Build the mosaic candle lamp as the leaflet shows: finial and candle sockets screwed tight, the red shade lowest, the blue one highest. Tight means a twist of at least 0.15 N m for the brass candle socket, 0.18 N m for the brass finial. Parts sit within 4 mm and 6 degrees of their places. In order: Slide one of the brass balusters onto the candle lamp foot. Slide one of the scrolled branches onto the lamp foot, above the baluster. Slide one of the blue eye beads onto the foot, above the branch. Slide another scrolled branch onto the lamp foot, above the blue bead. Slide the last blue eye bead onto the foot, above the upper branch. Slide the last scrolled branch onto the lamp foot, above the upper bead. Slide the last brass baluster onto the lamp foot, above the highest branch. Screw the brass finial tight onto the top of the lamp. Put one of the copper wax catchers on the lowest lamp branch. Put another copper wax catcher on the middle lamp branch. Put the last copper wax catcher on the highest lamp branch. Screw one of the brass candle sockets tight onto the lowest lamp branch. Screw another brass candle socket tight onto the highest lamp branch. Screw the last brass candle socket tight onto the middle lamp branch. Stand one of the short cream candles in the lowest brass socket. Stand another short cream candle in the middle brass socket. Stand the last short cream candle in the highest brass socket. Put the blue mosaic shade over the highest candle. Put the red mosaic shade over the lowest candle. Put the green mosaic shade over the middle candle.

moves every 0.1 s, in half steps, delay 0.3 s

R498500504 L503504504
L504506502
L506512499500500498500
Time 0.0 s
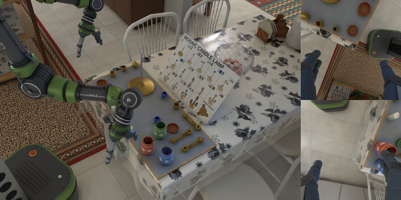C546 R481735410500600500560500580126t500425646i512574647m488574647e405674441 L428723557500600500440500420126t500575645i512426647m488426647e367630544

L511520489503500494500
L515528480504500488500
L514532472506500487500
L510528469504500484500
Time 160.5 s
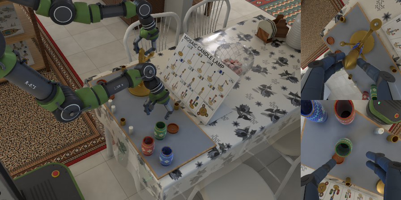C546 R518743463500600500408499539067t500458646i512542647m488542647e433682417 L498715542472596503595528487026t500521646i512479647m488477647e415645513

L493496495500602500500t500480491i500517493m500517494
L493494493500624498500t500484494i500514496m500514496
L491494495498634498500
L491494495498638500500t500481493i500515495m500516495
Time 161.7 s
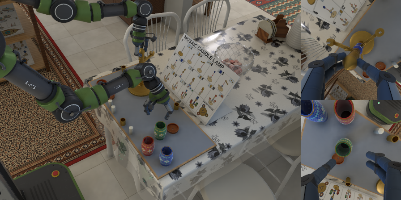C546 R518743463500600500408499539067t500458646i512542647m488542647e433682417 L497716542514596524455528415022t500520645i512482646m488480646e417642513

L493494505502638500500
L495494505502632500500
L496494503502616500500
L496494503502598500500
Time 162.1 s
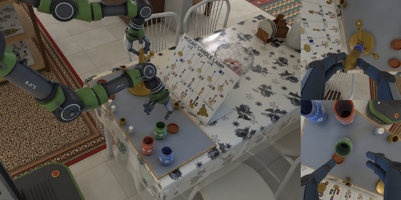C546 R518743463500600500408499539067t500458646i512542647m488542647e433682417 L496716542527596505406528478022t500520645i512482646m488480646e417641513

L498494504502584500500
L498494502502578500500
L498494502502578498500t500483493i500513495m500513496
L498494502502578498500t500484494i500512496m500512496
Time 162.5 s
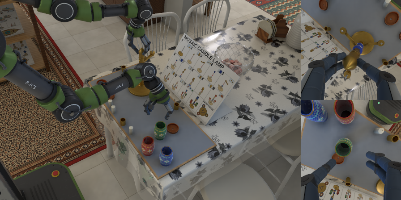C546 R518743463499600500408499539067t500458646i512542647m488542647e433682417 L496716543524596486414528543022t500520645i512482646m488480646e417641513

L500494502500578498500t500482493i500514495m500514496
L500494500500578498500t500484494i500512496m500512496
L500494500500578498500
L500496500502578498500t500482493i500514495m500514496
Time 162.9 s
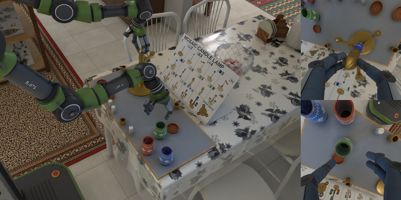C546 R518743463500600500408499539067t500458646i512542647m488542647e433682417 L496716543516596477443528578022t500520645i512481647m488480646e417642513

L500496498502578500500t500479492i500516494m500516495
L500496498500576500500t500477490i500518493m500517494
L500494498500576498500
L500496498500578498500
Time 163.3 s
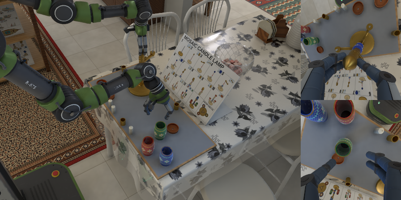C546 R518743463500600500408499539067t500458646i512542647m488542647e433682417 L497716543504596472486528595022t500520645i512481647m488480646e416643512

L499496496500578498500
L499494496500574498500
L499494496500552498500
hold
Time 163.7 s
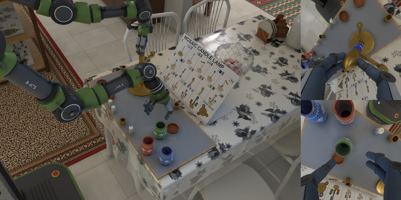C546 R518743463500600500408499539067t500458646i512542647m488542647e433682417 L497716543491596474531528591022t500520645i512482647m488481646e416644512

hold
hold
hold
Lt500488496i500509497m500508497
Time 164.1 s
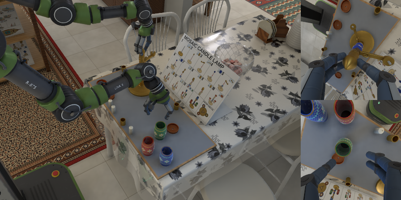C546 R518743463500600500408499539067t500458646i512542647m488542647e433682417 L497716543484596477555528579021t500520645i512482647m488481646e415645512

Lt500501500i500501500m500501500
Lt500502500i500499500m500499500
L494492499t500503500i500497500m500497500
L498478504t500503500i500496500m500496500
L499464508t500507500i500491500m500491500
L496454512t500517500i500484500m500484500
